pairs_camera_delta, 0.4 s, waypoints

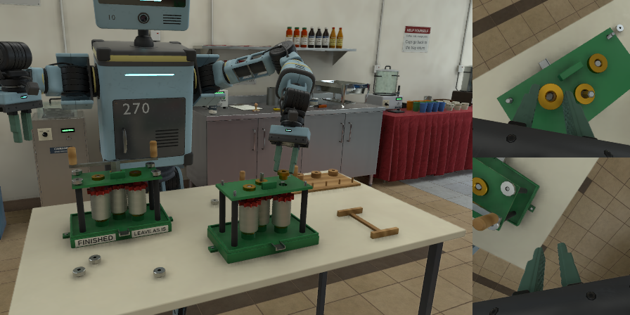R -567 -55 1002, -1 96 27, -37 25 -90, 20. L 136 31 1077, -19 96 -22, -93 -11 36, 34. Base. Camera 540, 1 -96 -27

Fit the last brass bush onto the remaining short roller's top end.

R: position x=+0 y=+0 z=+0 | L: position x=-2 y=+8 z=+3 grip=-10 | base forward=+0 left=+0 turn_left=+0.0
